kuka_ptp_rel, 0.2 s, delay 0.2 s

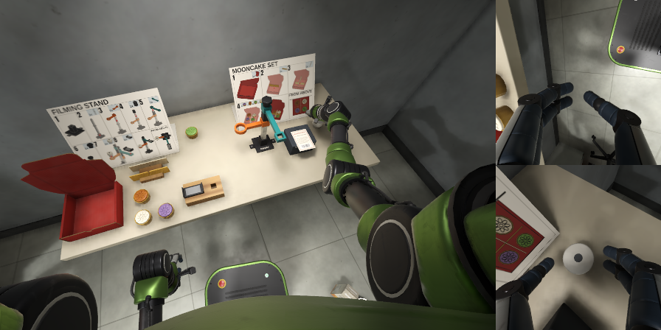R joints 23 37 47 41 -48 76, 766 -482 885, 43 -37 -82, -64 -76 1, 73, tips 0 -45 145, 12 44 146, -12 44 146. L joints 3 -43 129 0 -103 -1, 211 228 829, 38 2 -92, -92 -4 -38, 15, tips 0 17 145, 12 -16 147, -12 -15 146. Torso joints 682. Camera 99 -12 1672, 50 -8 -86, -16 -99 0

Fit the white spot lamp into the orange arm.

R: PTP_REL {A1 0.04, A2 0.10, A3 -0.28, A4 0.16, A5 0.10, A6 -0.23}
R: GRIP(73.1)
L: GRIP(15.2)
